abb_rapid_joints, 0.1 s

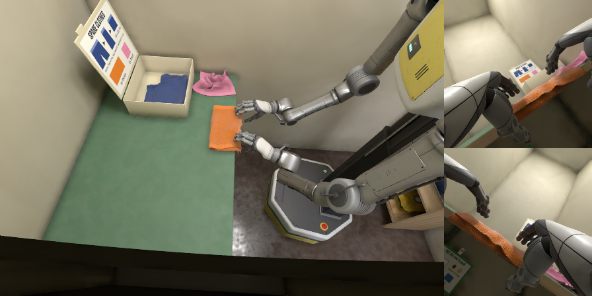R joints -1 1 -23 56 -3 38 4, 560 -91 780, 75 34 -56, 51 23 83, 86, tips 10 0 134, 25 102 135, 6 102 135, -12 102 131. L joints 14 17 -70 50 -102 -63 149, 529 62 784, 82 -13 -55, -55 9 -83, 86, tips 10 0 134, 25 -101 136, 7 -102 136, -11 -102 132. Torso joints 911. Base. Camera 520 609 1654, 10 -49 -87, -97 -25 3
T_ROB_R: MoveAbsJ [-0.7,1.3,-22.7,56.1,-3.4,38.2,3.6], vmax, fine, tool0;
T_ROB_R: g_MoveTo 86.0;
T_ROB_R: Set_thumb [10.4,0.1,133.5];
T_ROB_R: Set_index [25.0,102.3,135.1];
T_ROB_R: Set_middle [6.3,102.2,135.5];
T_ROB_R: Set_ring [-11.5,102.3,131.4];
T_ROB_L: MoveAbsJ [13.9,16.9,-69.6,50.3,-102.5,-63.5,149.4], vmax, fine, tool0;
T_ROB_L: g_MoveTo 85.9;
T_ROB_L: Set_thumb [10.2,0.3,134.2];
T_ROB_L: Set_index [24.6,-101.2,135.6];
T_ROB_L: Set_middle [6.7,-102.3,135.5];
T_ROB_L: Set_ring [-11.2,-102.3,131.5];
Set_torso [911.4];
Set_base [0.0,0.0,0.0];

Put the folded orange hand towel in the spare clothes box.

T_ROB_R: MoveAbsJ [0.9,0.7,-22.5,54.1,-2.8,38.3,3.2], vmax, fine, tool0;
T_ROB_R: Set_thumb [10.1,0.1,133.5];
T_ROB_R: Set_ring [-11.4,102.1,131.7];
T_ROB_L: MoveAbsJ [14.9,16.3,-69.4,48.8,-102.2,-62.8,150.0], vmax, fine, tool0;
T_ROB_L: g_MoveTo 85.7;
T_ROB_L: Set_thumb [10.0,0.2,134.2];
T_ROB_L: Set_index [24.5,-101.4,135.6];
T_ROB_L: Set_middle [6.8,-102.4,135.3];
T_ROB_L: Set_ring [-11.2,-102.8,131.5];
